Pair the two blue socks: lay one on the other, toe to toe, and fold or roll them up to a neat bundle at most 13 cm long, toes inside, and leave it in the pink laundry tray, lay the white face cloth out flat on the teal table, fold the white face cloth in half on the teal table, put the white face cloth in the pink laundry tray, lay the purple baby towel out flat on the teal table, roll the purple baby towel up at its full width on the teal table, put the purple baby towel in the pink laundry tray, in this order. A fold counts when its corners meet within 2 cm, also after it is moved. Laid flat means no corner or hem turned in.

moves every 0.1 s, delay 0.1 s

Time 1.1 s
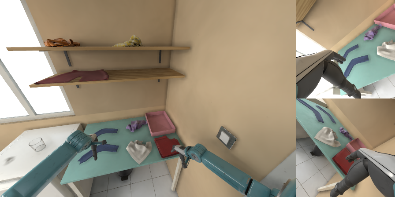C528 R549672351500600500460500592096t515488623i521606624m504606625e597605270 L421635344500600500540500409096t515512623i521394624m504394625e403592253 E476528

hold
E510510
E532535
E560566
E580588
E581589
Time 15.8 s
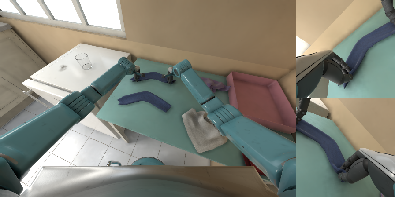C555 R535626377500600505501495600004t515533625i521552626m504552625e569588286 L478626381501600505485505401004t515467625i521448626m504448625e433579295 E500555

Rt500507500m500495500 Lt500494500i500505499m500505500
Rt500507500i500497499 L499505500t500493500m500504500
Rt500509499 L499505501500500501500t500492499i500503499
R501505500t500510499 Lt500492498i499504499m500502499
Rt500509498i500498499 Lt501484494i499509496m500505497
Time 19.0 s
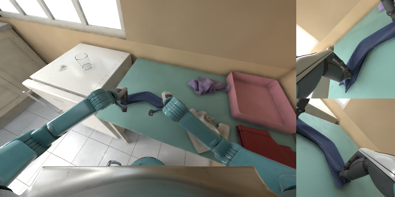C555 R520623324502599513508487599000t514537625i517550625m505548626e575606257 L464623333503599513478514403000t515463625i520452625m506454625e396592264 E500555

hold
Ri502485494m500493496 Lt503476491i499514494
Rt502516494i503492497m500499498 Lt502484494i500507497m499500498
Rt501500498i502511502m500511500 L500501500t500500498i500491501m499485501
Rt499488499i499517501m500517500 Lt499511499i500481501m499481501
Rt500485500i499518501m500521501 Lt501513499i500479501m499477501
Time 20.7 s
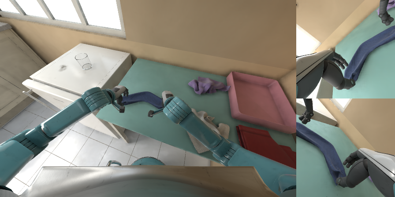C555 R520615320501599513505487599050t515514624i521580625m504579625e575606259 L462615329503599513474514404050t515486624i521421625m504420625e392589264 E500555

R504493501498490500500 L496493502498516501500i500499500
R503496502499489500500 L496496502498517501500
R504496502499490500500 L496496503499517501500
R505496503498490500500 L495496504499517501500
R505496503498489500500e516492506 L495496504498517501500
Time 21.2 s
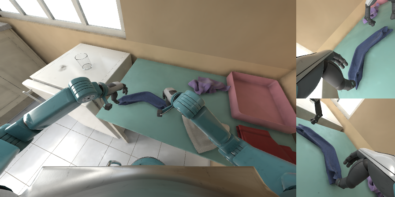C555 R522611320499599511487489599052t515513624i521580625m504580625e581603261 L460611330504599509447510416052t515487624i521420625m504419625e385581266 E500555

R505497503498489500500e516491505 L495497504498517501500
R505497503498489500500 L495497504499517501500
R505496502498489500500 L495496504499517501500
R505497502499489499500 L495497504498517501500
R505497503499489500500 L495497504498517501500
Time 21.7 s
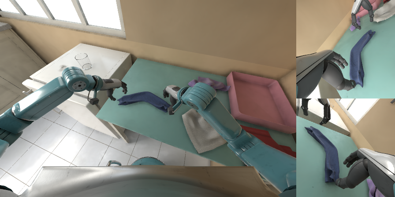C555 R525609321498600507467493594052t515513624i521580625m504580625e589598263 L457609332504600505423507437052t515487624i521420625m504419625e383575269 E500555

R505497503498490500500 L496497503499516501500
R503497502499494500500 L498497502499510500500
L499499501
hold
hold
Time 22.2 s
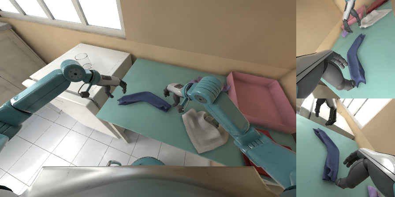C555 R526608322497600505456494590052t515513624i521580625m504580625e592596263 L456608333505600502412505452052t515487624i521420625m504419625e383573271 E500555

hold
hold
hold
L501500499
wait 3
R500506501501494501500 L501505501501505499500
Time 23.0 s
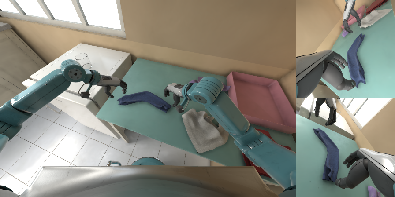C555 R526608322497600505455494589052t515513624i521580625m504580625e592596263 L456608333505600502412505453052t515487624i521420625m504419625e383573271 E500555

R499512501502487501500 L501510501501510498500
R499514502502484502500 L502513501501512497500
R498513502502484502500 L502513501501512497500
R499512502502485502500 L501513501501511497500
R499513501502486502500 L501513501501511497500
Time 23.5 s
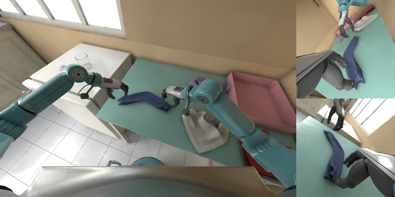C555 R525614323493599507434490574052t515513624i521580625m504580625e598595260 L457614333510599503405510471052t515487624i521420625m504419625e386576271 E500555

R499515501501490501500 L501515501501507498500
R499517501501495500500 L501517501501503500500
R499518500500498500500 L500518500
R500518500 L500517499
R500511500 L500511500
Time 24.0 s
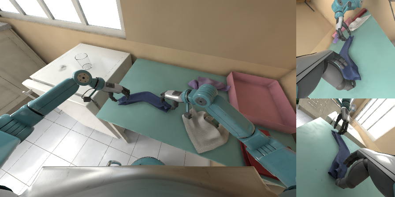C555 R525623323491599508427488567052t515513624i521580625m504580625e599595257 L458623334511599503403512478052t515487624i521420625m504419625e388579271 E500555

R500504500
hold
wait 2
R500501500 L500501500
R500502500t500504500i500497500m500497500 L501502500t500497500i500503500m500502500
R499502501t500506500i500495500m500495500 L502502500t500495500i500505500m500504500
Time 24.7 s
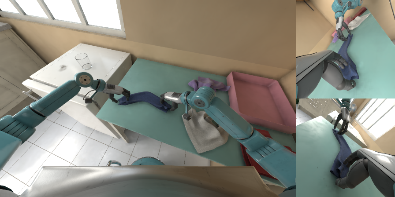C555 R525625323491599508427488567051t515514624i521580625m504580625e599595256 L458624334511599503403512478052t515487624i521420625m504419625e388580271 E500555

R498501502t500506500i500495500m500495500 L502501500t500495500m500504500
R497500502t500505500i500495500m500495500 L502501501t500496500i500505500m500504500
R497501501t500504500i500495500m500495500 L503501501t500496500i500505500m500504500
R498502502t500504500i500495500m500495500 L503500501m500504500
R498503502t500504500i500495500m500495500 L503500501t500496500i500504500m500504500
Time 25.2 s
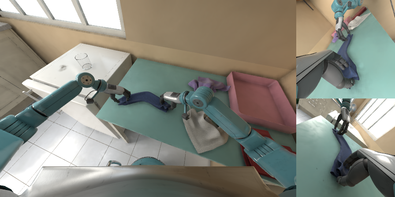C555 R524625325491599508427488567034t515521625i521571625m504571625e597596257 L459625334511599503403512478037t515480624i521428625m504427625e389580272 E500555

R497504502t500504500i500495500m500495500 L503501501i500504500m500504500
R497504502t500505500i500495500m500495500 L503502501t500496500i500504500m500504500
R497504502t500505500i500495500m500495500 L503503502t500496500i500504500m500504500
R497503501t500506500i500494500m500495500 L503503502i500504500m500504500
R498503501t500506500i500494500m500495500 L503504501t499496500i500504500m500504500
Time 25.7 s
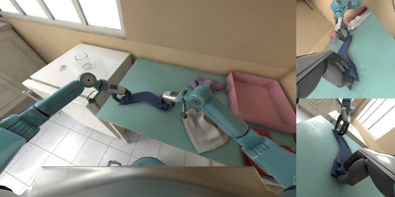C555 R522625325492599507427489567025t514525625i521565626m504564625e596596259 L461625335511599503403512478027t516475624i521434625m504432625e391581273 E500555

R497503502t501506500i500494500m500495500 L503504501i500504500m500504500
R497503503t501506500i500494500m500495500 L503504501t500497500i500504500m500504500
R498503503t500506500i500494500m500495500 L503503501t500497500i500505500m500504500
R498503502t500506500i500494500m500495500 L503503500t500497500i500505500m500504500
R498503501t500507500i500493500m500495500 L503503500t500497500i500505500m500504500
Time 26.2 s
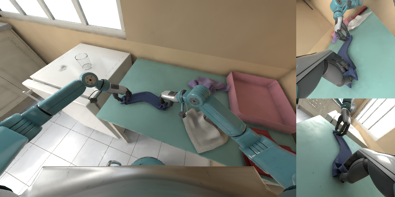C555 R521625326491599508427488567009t515532625i521556626m504556626e595597260 L462626335511599503403512478017t515471624i521440625m504438625e392581273 E500555

R499503501t500507499i500493499m500495500 Lt500497500i500505500m500504500
Rt500507499i500492498m500494500 Lt500497500i500505500m500504500
Rt500508499m500494500 Lt500497501i500506500m500504501
Rt500503499i500497499m500494499 Lt500496500i500506499m500505500
R501504500t501511497i499492497m500497498 Lt500496500i500507499m500505500
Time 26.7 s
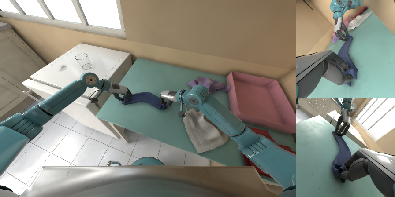C555 R521625327491599508427488567002t515535626i521552626m504551626e594597260 L463625335511599503403512478007t515467625i521447626m504443626e392581274 E500555

Rt502519494i499487495m501494497 L500504500t500494500i500506499m500506500
Rt503525491i498483493m501492496 Li500505499m500506500
Lt500494500m500506500
Rt502524491 Lt500496499i499503499m500503499
Lt501488496i498508497m501505497
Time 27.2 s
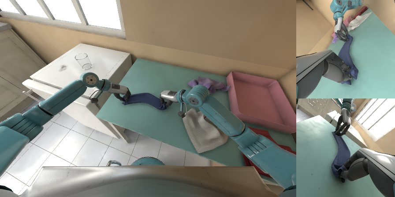C555 R521625327491599508427488567000t515535625i522550626m504550626e594597260 L463625335512599504403512478000t515465625i521450625m504448626e392581274 E500555

Lt502480493i498513495m501508496
Lt503475491i498516493m501509496
hold
hold
hold
hold
Lt503476491
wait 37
L500493500
L503481501
R501504499 L511475504499500503500
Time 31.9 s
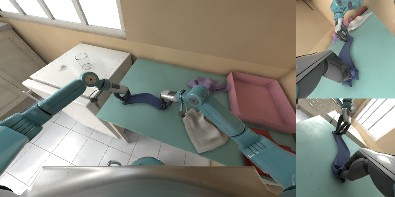C555 R521625327491599508427488567000t515535625i522550626m504550626e594597260 L464622335511599503403512478000t514464625i521451625m504450626e392580274 E500555

L519478506497500507500
L527489508496500510500
Rt502525491 L531502510497500512500
L530514509498501511500
L525519507498500508500
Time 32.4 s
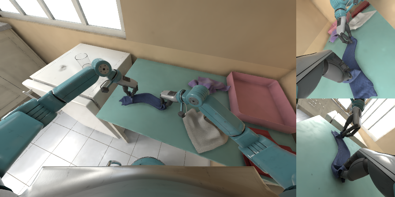C555 R521625327491599508427488567000t515536625i522550625m504550626e594597260 L476619339494600498403493478000t514464625i521451625m504450626e406577287 E500555

L515514504499500504500
hold
hold
L499500500500500500500
L500501500
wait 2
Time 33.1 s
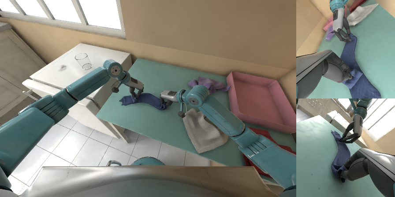C555 R521625327491599508427488567000t515536625i522550625m504550626e594597260 L480622340490599497403489478000t514465625i521451625m504451625e410578289 E500555

L500500500
Lt503479492i499513494m500504497
Lt502492496i500499499m500494499
Lt501507499i499485501m500483500
Lt500513499i498478501m500485500
Lt501516500i499481500m500485500
Lt500510500i499489499
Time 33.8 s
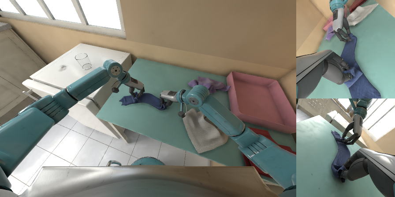C555 R521625327491599508427488567000t515536625i522550625m504550626e594597260 L480622340490599497403490478020t515471624i522436626m504436625e410578289 E500555

Lt500503500i499497499m500495500
hold
L500493500501500498500
L500481500502500493500
L493475499503499488500t500506500i500494500m500494500
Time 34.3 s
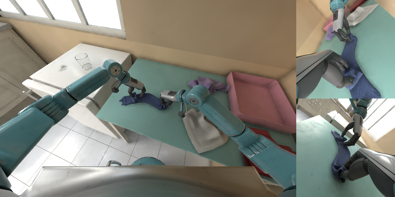C555 R521625327491599508427488567000t515536625i522550625m504550626e594597260 L480620340492600498403492478032t515477624i521430625m504429625e408577289 E500555

L481478495503499486500t500508500i500492500m500492500
L479485494503500488500
L489493497
hold
hold
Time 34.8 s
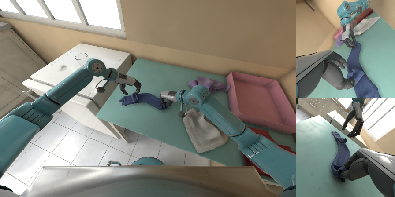C555 R521625327491599508427488567000t515536625i522550625m504550626e594597260 L474611338510599503403511477047t515484624i521422625m504422625e399578282 E500555

hold
hold
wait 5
L481508495499500501500t500499500i500501500m500501500
L464516490499500502500t500498500m501500500
L462520489499500502500t500492500i500505500m500502500
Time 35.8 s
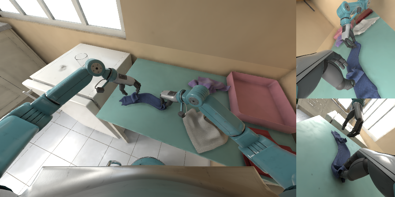C555 R520625327491599508427488567000t515536625i522550625m504550626e594597260 L469614337509600502403509477047t515484624i521422625m504422625e394578278 E500555

L471521492t500499500i500501500m500500501
L484522495t500493500i500505500m500503500
L494521498500500501500t500502500i500500501m500502500
L499513500t500497500i500502500
Lt500503500i500499500
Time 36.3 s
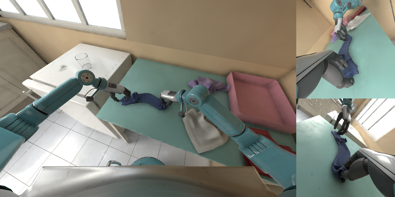C555 R521625327491599508427488567000t515536625i522550625m504550626e594597260 L459625334507600501403507477039t515479624i521426626m504424625e390580273 E500555

Li500499500
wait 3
L500501501
L500502501
L501503500t500496500i500505500m500504500
L502502500m500505500
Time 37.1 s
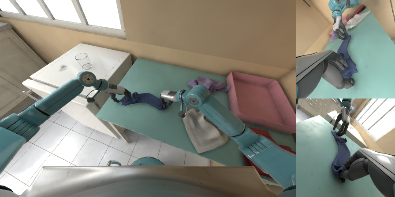C555 R521625327491599508427488567000t515536625i522550625m504550626e594597260 L459625334507600501403507477042t515482624i521425626m504425625e391581273 E500555

L503501501i500506500m500505500
L503501501t500496500i500506500m500505500
L503501501i500506500m500505500
L503501501i500506500m500505500
L503502502t500497500i500506500m500505500
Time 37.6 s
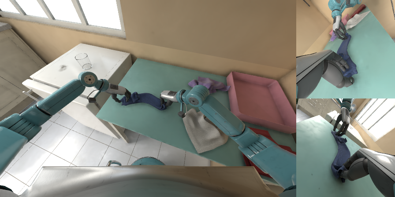C555 R521625327491599508427488567000t515536625i522550625m504550626e594597260 L460626334507600501403507477028t515477624i521434626m504433625e392581273 E500555

L503503502t500496500i500506500m500505500
L503503501i500506500m500505500
L503504501t500496500i500506500m500505500
L503504501t500495500i500507500m500505500
L503503501t500495500i500507499m500505500
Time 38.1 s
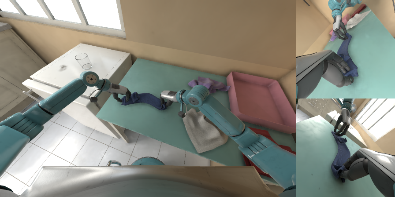C555 R521625327491599508427488567000t515536625i522550625m504550626e594597260 L462626335507600501403507477018t515475624i521443626m504440625e393581275 E500555

L503503500t500494500i500507499m500505500
Lt500494500i500507499m500505500
Lt500494500m500505500
L501504500t500494500i500504499m500505500
Lt500493500m500506500
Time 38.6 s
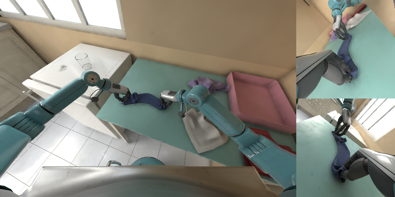C555 R521625327491599508427488567000t515536625i522550625m504550626e594597260 L462626335507600502403507477004t515468625i521452625m504447626e393581275 E500555

Lt500493500m500506500
Lt500492499
L500504499t500490499
Lt500492498i499503499m500503498
Lt501484495i499508497m501506497
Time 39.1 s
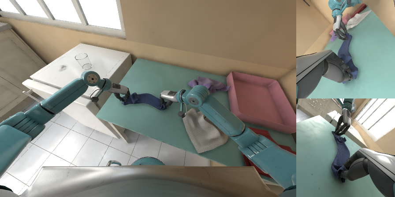C555 R521625327491599508427488567000t515536625i522550625m504550626e594597260 L463625335507600502403507477000t515466626i522451625m504451627e393581275 E500555

Lt502477491i498513494m501508495
L500504500t502474490i498515493m501509495
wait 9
L503490501
L507477502499501501500
L516473505498501507500
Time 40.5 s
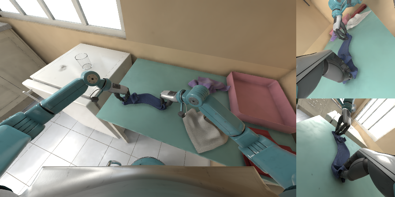C555 R521625327491599508427488567000t515536625i522550625m504550626e594597260 L463623335507600501403507477000t515465625i521451625m504452626e394580276 E500555

L524479507497500513500
L529490509496500516500
L530501509496500517500
L531513509496500517500
L529520508497500515500
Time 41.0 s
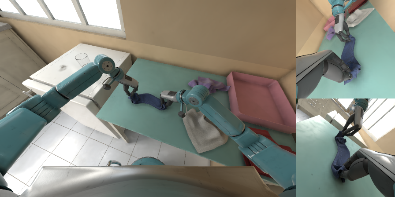C555 R521625327491599508427488567000t515536625i522550625m504550626e594597260 L476617339481598495404481478000t515465625i521452625m504452626e412574292 E500555

L518515505498500509500
L506506502
hold
L500500500501500500500
hold
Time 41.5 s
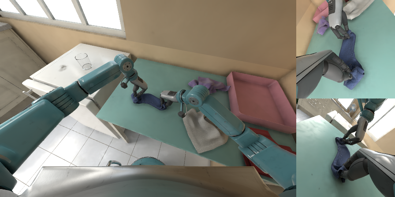C555 R521625327491599508427488567000t515536625i522550625m504550626e594597260 L482622340470595492407469479000t515465625i521452625m504452626e420574295 E500555

hold
hold
Lt502483494i500506497m500501498
Lt501499498i501488502m500488501
Lt500510499i500480501m500483500
Lt500514499i499481500m500480499
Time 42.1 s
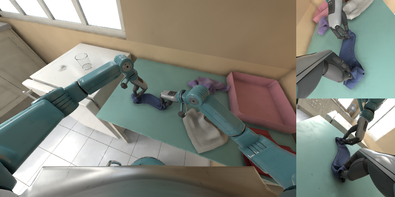C555 R521625327491599508427488567000t515536625i522550625m504550626e594597260 L482621340470595493407469479002t515463624i522447626m504446626e420574295 E500555

Li499485499m500487499
Lt500506500i500494499
hold
L501499500500500499500
L501489500501500493500
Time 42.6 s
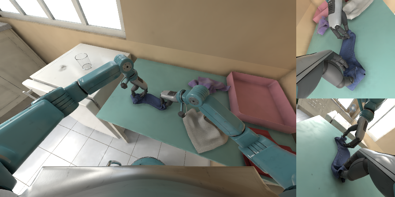C555 R521625327491599508427488567000t515536625i522550625m504550626e594597260 L482621340470595493407469479032t515477624i521430625m504430625e420574295 E500555

L499478500503500486500t500503500i500497500m500497500
L492478499504500482500t500508500i500491500m500491500
L486484497504500481500t500508500
L479490495504500482500t500506500
L477493494504500483500
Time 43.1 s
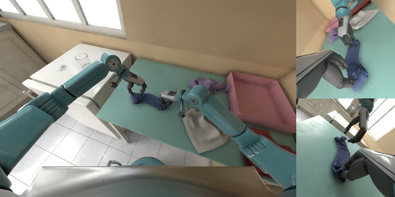C555 R521625327491599508427488567000t515536625i522550625m504550626e594597260 L478612339501600500402501478048t515484624i521421625m504421625e405577287 E500555

L485496496503500489500
L495499499
hold
hold
hold
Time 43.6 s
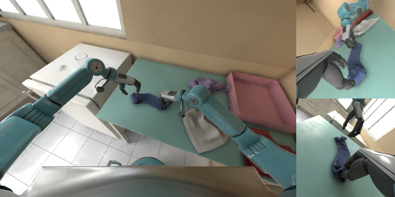C555 R521625327491599508427488567000t515536625i522550625m504550626e594597260 L474611338510599502403511478049t515485624i521421625m504421625e400579282 E500555

hold
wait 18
L487506495
L475512491500500499500
L473517490
L479519492
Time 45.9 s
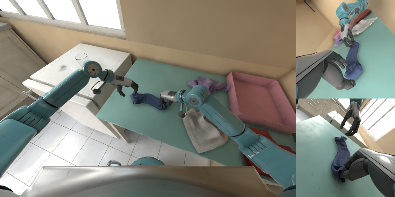C555 R521625327491599508427488567000t515536625i522550625m504550626e594597260 L468614336511599502403511478049t515485624i521421625m504421625e394580276 E500555

L492519497
L505517501
L514512504
L517507505
L517504506
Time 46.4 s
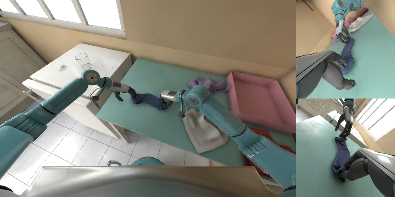C555 R521625327491599508427488567000t515536625i522550625m504550626e594597260 L468623335511599502403511478049t515485624i521421625m504421625e396583276 E500555

L517503506
L517503505
L516503504
L510502503
hold
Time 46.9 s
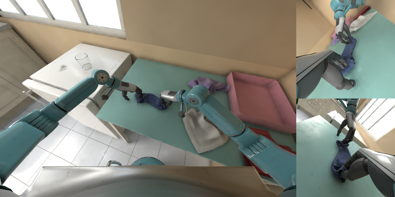C555 R521625327491599508427488567000t515536625i522550625m504550626e594597260 L476624338511599502403511478049t515485624i521421625m504421625e403585279 E500555

L500500501
hold
L501498501
L505489501500499499500m500501500e499494505
L511480503
L519487505
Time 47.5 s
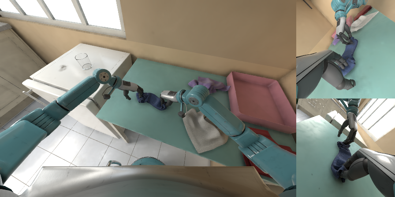C555 R521625327491599508427488567000t515536625i522550625m504550626e594597260 L479620339512599503403512477049t515485624i521421625m504421625e403583281 E500555

L524500505
L517512504m500499500
L507516502
L502512501
hold
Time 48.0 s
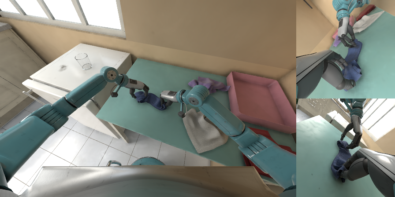C555 R521625327491599508427488567000t515536625i522550625m504550626e594597260 L486623340512599502403512477049t515485624i521421625m504421625e409584284 E500555

L500501500
hold
hold
L500501501
L500502501t500497500i500502500m500503500
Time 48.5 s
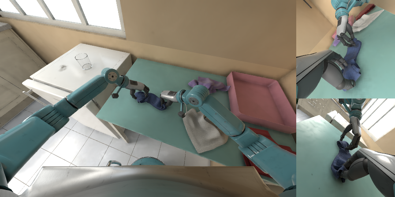C555 R521625327491599508427488567000t515536625i522550625m504550626e594597260 L486624340512599502403512477049t515485624i521421625m504421625e409584283 E500555

L502503500t500495500i500505500m500505500
L503503500
L503502501t500496500i500504500m500505500
L503501502t500496500i500504500m500505500
L503501502i500504500m500505500
